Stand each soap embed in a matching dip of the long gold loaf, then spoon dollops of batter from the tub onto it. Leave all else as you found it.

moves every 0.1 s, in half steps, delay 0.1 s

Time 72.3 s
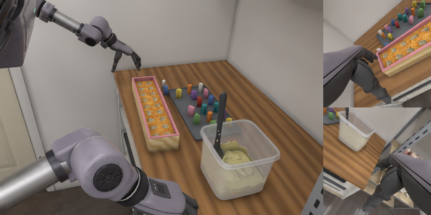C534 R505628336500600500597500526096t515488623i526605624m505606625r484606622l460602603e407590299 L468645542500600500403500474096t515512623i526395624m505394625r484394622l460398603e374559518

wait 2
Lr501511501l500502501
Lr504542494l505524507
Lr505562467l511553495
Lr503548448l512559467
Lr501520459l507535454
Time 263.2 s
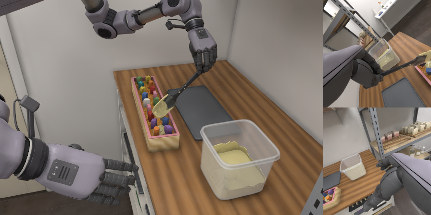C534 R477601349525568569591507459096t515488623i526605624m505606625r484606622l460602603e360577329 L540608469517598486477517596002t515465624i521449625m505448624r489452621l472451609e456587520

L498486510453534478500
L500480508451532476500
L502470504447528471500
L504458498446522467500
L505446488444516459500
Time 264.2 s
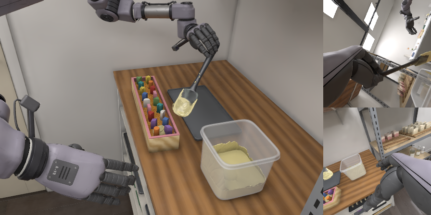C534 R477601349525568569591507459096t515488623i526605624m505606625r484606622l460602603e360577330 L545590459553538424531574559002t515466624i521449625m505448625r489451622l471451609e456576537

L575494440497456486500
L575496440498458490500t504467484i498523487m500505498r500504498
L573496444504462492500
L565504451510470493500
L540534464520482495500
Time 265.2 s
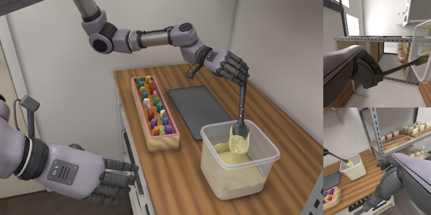C534 R477601349526568569591507459096t515488623i526605624m505606625r484606622l460602603e360578330 L568605438583540462515549586002t515465624i521449625m505448625r489451622l471450609e455594500

L496544460538498498500
L497558472524498499500
L497560482506500500500
L499546488488500501500
L500538496474500503500
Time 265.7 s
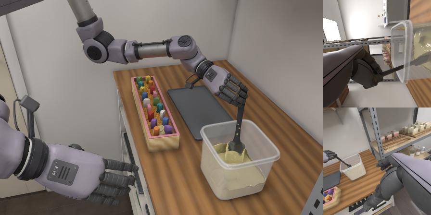C534 R477601349526568569591507459096t515488623i526605624m505606625r484606622l460602603e360578330 L567618430584546472516529594002t515465624i521449625m505448625r489451622l471450609e453596484

L500534498468500502500
L499524482474500503500
L498516464480500503500
L497514476478500503500
L500512510472500503500
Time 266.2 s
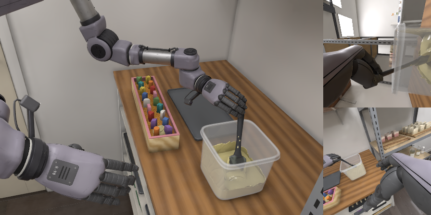C534 R477601349525568569591507459096t515488623i526605624m505606625r484606622l460602603e360577330 L567625425583541462514550585002t515466624i521449625m505448625r489451622l471450609e456595486

L504504546464502502500
L505494558456502504500
L507494564448500505500
L507494562446500505500
L507482552452498504500
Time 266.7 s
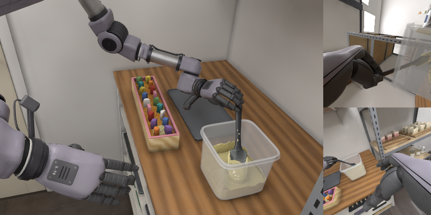C534 R477601349526568569591507459096t515488623i526605624m505606625r484606622l460602603e360577330 L567625436582528449512578562002t515466624i521449625m505448625r489451622l471450609e464591495

L506462542460498502500
L504434534472500501500
L503412530484500501500t505467485l500502499
L501420522
L497442514
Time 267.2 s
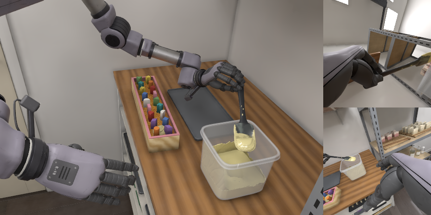C534 R477601349525568569591507459096t515488623i526605624m505606625r484606622l460602603e360577330 L569610446582515444510591540002t515466624i521449625m505448625r489451622l471450608e465589501

L500470506i498523488l499500500
hold
hold
hold
hold
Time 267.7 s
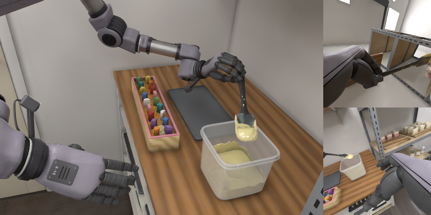C534 R477601349525568569591507459096t515488623i526605624m505606625r484606622l460602603e360577330 L568605448582515444510591540002t515466624i521450625m505448625r489451622l471450609e462590506

hold
hold
hold
hold
hold
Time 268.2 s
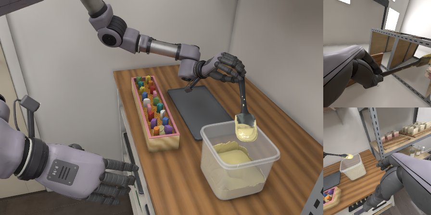C534 R477601349525568569591507459096t515488623i526605624m505606625r484606622l460602603e360577330 L569605448582515444510591540002t515466624i521450625m505448625r489451622l471450609e462590506

hold
L492496508500506498500
L479490519504514498500
L460482534510524500500
L446474545514534501500
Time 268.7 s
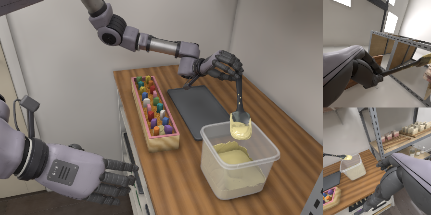C534 R477601349525568569591507459096t515488623i526605624m505606625r484606622l460602603e360577330 L566604450578516440513590541002t515466624i521450625m505448625r489451622l471450609e461589508

L439470551518540499500
L441466553520544499500
L447462553522548497500
L455462554524550497500
L467466556526550497500
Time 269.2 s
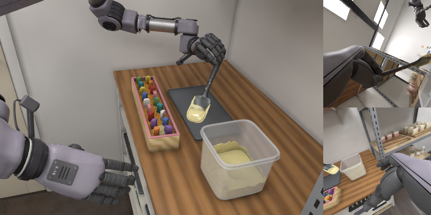C534 R477601349525568569591507459096t515488623i526605624m505606625r484606622l460602603e360577329 L550596462552528419531582549002t515466624i521450625m505448625r489451622l471450609e459581527

L473474557530546497500
L471490557538538500500
L465506552546530500500
L460520546548520500500
L458526544544512498500
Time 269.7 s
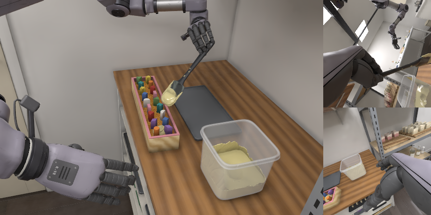C534 R477601349525568569591507459096t515488623i526605624m505606625r484606622l460602603e360577330 L540594476525555420549564559002t515466624i521450625m505448625r489451622l471450609e466571536

L464524536534506496500
L473518525522504495500
hold
L496504504504500500500
L500500500
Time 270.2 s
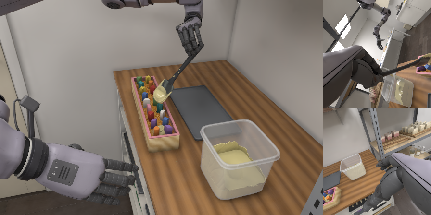C534 R477601349525568569591507459096t515488623i526605624m505606625r484606622l460602603e360577330 L534599483524571433554548569002t515466624i521450625m505448625r489451622l471450609e461565544

Lt506467485l500502499
hold
hold
Lt506466484l500499500
hold
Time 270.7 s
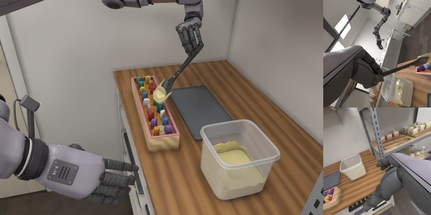C534 R477601349525568569591507459096t515488623i526605624m505606625r484606622l460602603e360577330 L534599483523571434554547570002t516466624i521450625m505448625r489451622l471451608e460565545

hold
Ll499498501
hold
L500500498504496500500
L500498498510488502500
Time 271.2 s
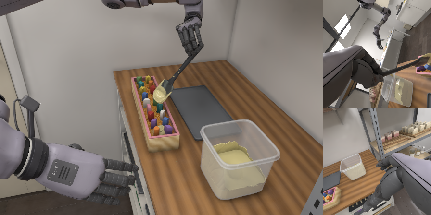C534 R477601349525568569591507459096t515488623i526605624m505606625r484606622l460602603e360577330 L534599483524571434553547570002t516466624i521450625m505448625r489451622l471448609e460565545

L498498496522476505500
L498498494534462508500
L498500490538456508500
L499498488534456508500
L501498488532458508500
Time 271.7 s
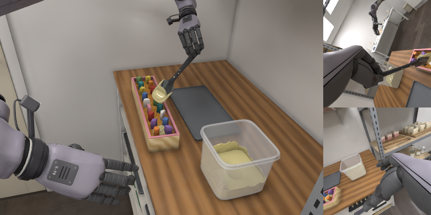C534 R477601349525568569591507459096t515488623i526605624m505606625r484606622l460602603e360577330 L534600482534586461529530591002t516466624i521449625m505448625r489451622l471448609e454558553

L501498488530462505500
L503498488528464505500
L503498488528462505500
L505500488530460505500
L507502486532460506500
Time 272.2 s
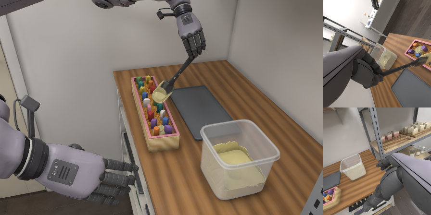C534 R477601349525568569591507459096t515488623i526605624m505606625r484606622l460602603e360578330 L534600481536593497495505600002t516466624i521449625m505448625r489451621l471448609e450566549

L509502484532460506500
L507502484530460505500
L505502484528462505500
L505502484528466507500
L505502484524474507500
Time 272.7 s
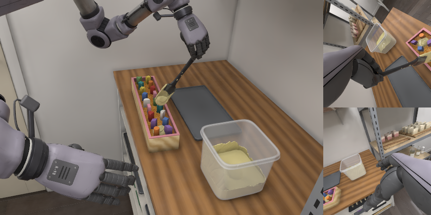C534 R477601349526568569591507459096t515488623i526605624m505606625r484606622l460602603e360578330 L536600479527591531462481590002t516466624i521449625m505448625r489452621l471448609e451592510

L503502488518484505500
L500502494510492504500t504467485i498523487r500502499l500501500
hold
L500500500502500500500
hold
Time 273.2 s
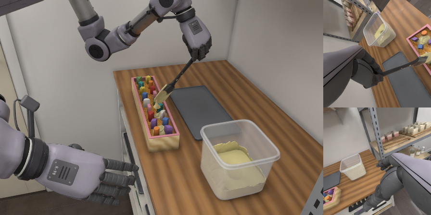C534 R477601349526568569591507459096t515488623i526605624m505606625r484606622l460602603e360577330 L536600477520588542453471583002t515466624i521449625m505448625r489451621l471449609e454596488

hold
hold
hold
hold
hold
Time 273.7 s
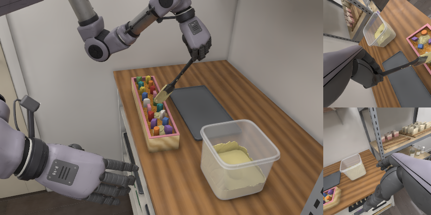C534 R477601349525568569591507459096t515488623i526605624m505606625r484606622l460602603e360577330 L536601477521588543453471583002t515466624i521449625m505448625r489451622l471449609e454596487

hold
hold
L500500504496504500500
L498498508490512498500
L495496516482524497500
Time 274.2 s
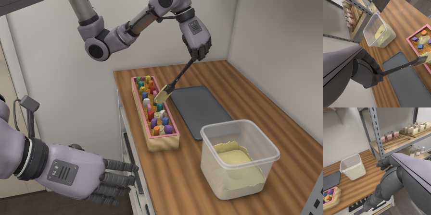C534 R477601349525568569591507459096t515488623i526605624m505606625r484606622l460602603e360577330 L536601477522589541454472585002t515466624i521449625m505448625r489451622l471449609e453596489

L493496520474534495500
L493494522468542494500
L491494518466544494500
L491492514464546494500
L491490512462546494500
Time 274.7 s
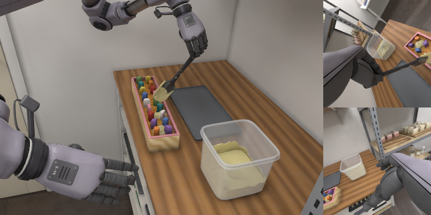C534 R477601349525568569591507459096t515488623i526605624m505606625r484606622l460602603e360577329 L535600481535593510484495599002t515466624i521449625m505448625r489451622l471449609e450583531

L495488512460544494500
L500486510460542494500
L504480502456540492500
L508468490450538490500
L508454468441530485500
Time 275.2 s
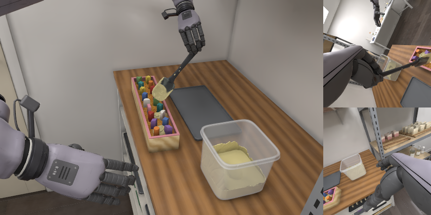C534 R477601349525568569591507459096t515488623i526605624m505606625r484606622l460602603e360577329 L534596480536586465522529593002t515466624i521449625m505448625r489451622l471449609e453554556

L505448446435518483500
L500458428441496481500
L498474416451476480500
L518496415465460484500
L548510422477450489500
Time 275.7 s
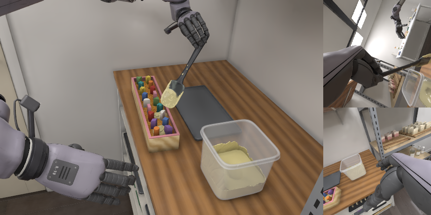C534 R477601349525568569591507459096t515488623i526605624m505606625r484606622l460602603e360577330 L536585463549553431531563571002t515466624i521450625m505448625r489450622l471449609e453561552

L572514427482448493500
L579510434486452493500
L587508436488454493500t506466484l500501500
L583512444492460494500
L560536461504472494500
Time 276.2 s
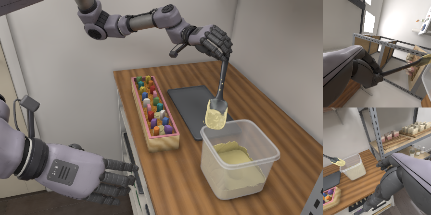C534 R477601349526568568591507459096t515488623i526605624m505606625r484606622l460602603e360578330 L556587446577541451506572569002t515466624i521450625m505448625r489450622l471449609e447589522

L533564474520486495500
L509580478534494496500
L497578470542498496500
L494558454550500496500l500502499
L495536442556500497500
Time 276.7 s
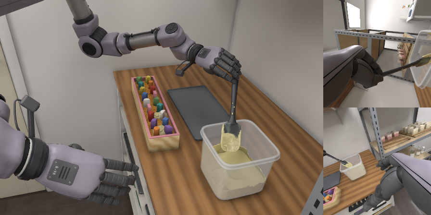C534 R477601349525568569591507459096t515488623i526605624m505606625r484606622l460602603e360578330 L561604439583546468503553585002t515466624i521450625m505448625r489450622l471449609e446597498

L497536440552498497500
L494552450540498496500l499500500
L496558466518500499500
L497554478496500500500
L500546498474500503500
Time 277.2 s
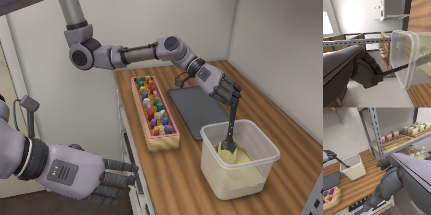C534 R477601349526568569591507459096t515488623i526605624m505606625r484606622l460602603e360578330 L560616427584552484504524597002t515466624i521450625m505448625r489450622l471450609e443598473

L500542508460500504500
L500532498462500504500
L499526478468498502500
L499520482470500503500
L500516508470500503500
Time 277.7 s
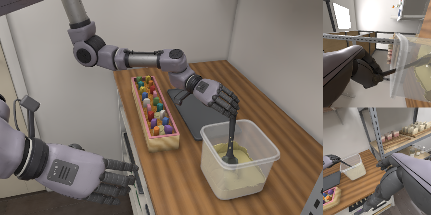C534 R477601349525568569591507459096t515488623i526605624m505606625r484606622l460602603e360577330 L560625423583547470502551586002t515466624i521450625m505448625r489450622l471450609e445598481

L502500538466502502500
L504488550460502504500
L505486558456502504500
L505490558454500506500
L507488554450500506500
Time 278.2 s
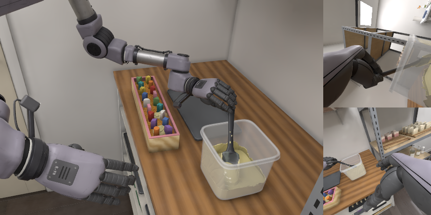C534 R477601349526568569591507459096t515488623i526605624m505606625r484606622l460602603e360577329 L561624433582538456500576565002t515466624i521450625m505448625r489450622l471449609e450596495

L508474548450500504500
L506438544462500502500
L504408536480500501500
L501410524492500500500
L499438516
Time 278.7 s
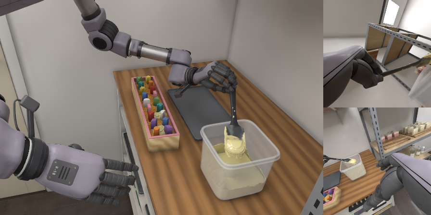C534 R477601349525568569591507459096t515488623i526605624m505606625r484606622l460602603e360577329 L562610444581525447498591540002t515466624i521450625m505448625r489450622l471449609e454593505

L500470506
hold
L500498500498500500500
hold
L500500500
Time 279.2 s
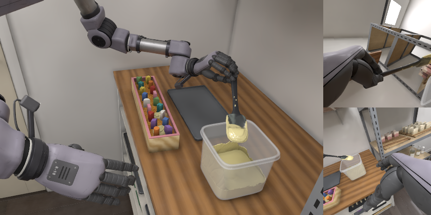C534 R477601349525568569591507459096t515488623i526605624m505606625r484606622l460602603e360577330 L562604446581525447498592540002t515466624i521450625m505448625r489450622l471449609e452592510

hold
hold
hold
hold
hold
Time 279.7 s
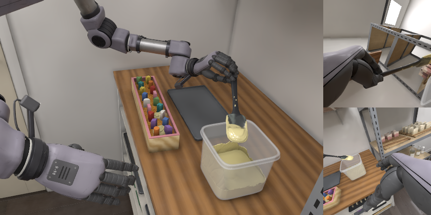C534 R477601349525568569591507459096t515488623i526605624m505606625r484606622l460602603e360577330 L562604446581525447498592539002t515466624i521450625m505448625r489450622l471449609e452592510

hold
Lt507466484i498522488
hold
hold
hold
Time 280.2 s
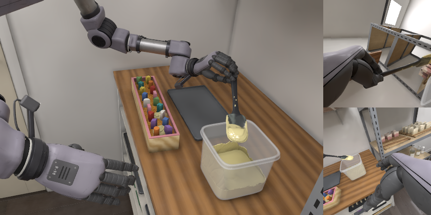C534 R477601349525568569591507459096t515488623i526605624m505606625r484606622l460602603e360577330 L562604446581525447498592539002t516466624i521450625m505448625r489450622l471449609e452592510

hold
hold
hold
B501502501
B504511506
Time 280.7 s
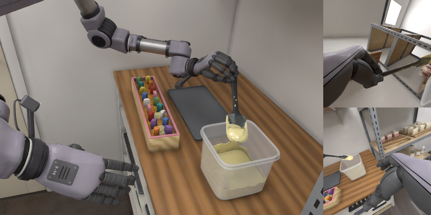C534 R477601349525568569591507459096t515488623i526605624m505606625r484606622l460602603e360577330 L562604446581525447498592539002t516466624i521450625m505448625r489450622l471449609e452592510

B508522513
B511529517
B509525514
B504512507
L496502496498500500500
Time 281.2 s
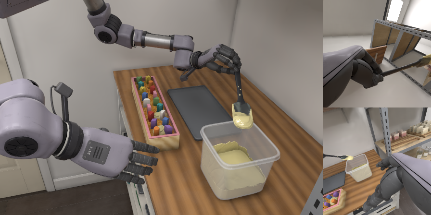C534 R488601362523568570593507463096t515488623i526605624m505606625r484606622l460602603e371578336 L569604462583525450497592540002t516466624i521450625m505448625r489450622l471449609e455592520

hold
hold
hold
hold
L488498507500504500500
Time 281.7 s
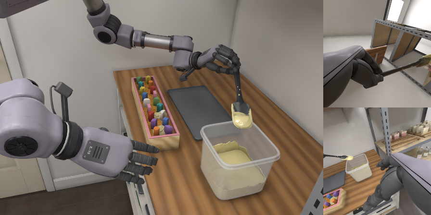C534 R487601361523568570593507463096t515488623i526605624m505606625r484606622l460602603e371577337 L568604461583524450497592539002t516466624i521450625m505448625r489450622l471449609e455592520

L473496517502510500500
L450494534504520500500
L434490545504528500500
L425488554506534500500
L429486559506538500500
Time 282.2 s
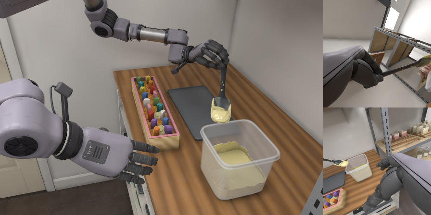C534 R487601361523568570593507463096t515488623i526605624m505606625r484606622l460602603e371577337 L556603468575526439502591542002t516466624i521450625m505448625r489450622l471449609e451589531

L437486563508542498500
L449484568508546498500
L466486572510550498500
L484486575514550501500
L492494574520548505500
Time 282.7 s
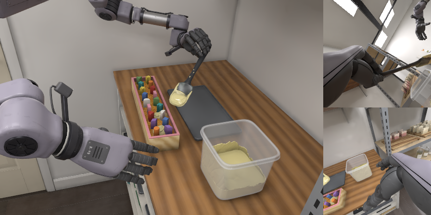C534 R487601361523568570593507463096t515488623i526605624m505606625r484606622l460602603e371577337 L542600484546532417521587545002t516466624i521450625m505448625r489450622l471449609e453578548

L493504568525544511500
L489516564531540514500
L487524557537534514500
L483528551542530510500
L482528543542524506500
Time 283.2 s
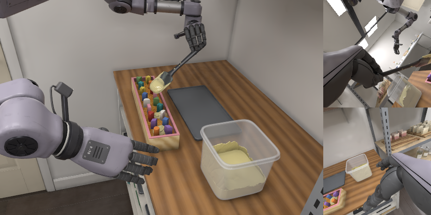C534 R487601361523568570593507463096t515488623i526605624m505606625r484606622l460602603e371577337 L538604501513557419531575558002t516466624i521450625m505448625r489450622l471449609e466571549

L484522533532518504500
L489516523522512503500
L496508510
L498502504504502500500
hold
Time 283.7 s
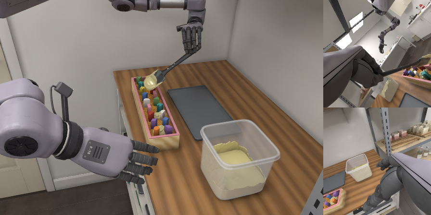C534 R487601361523568570593507463096t515488623i526605624m505606625r484606622l460602603e371577337 L534609508503573431537563568002t516466624i521450625m505448625r489450622l471450609e469568549

hold
hold
hold
hold
hold
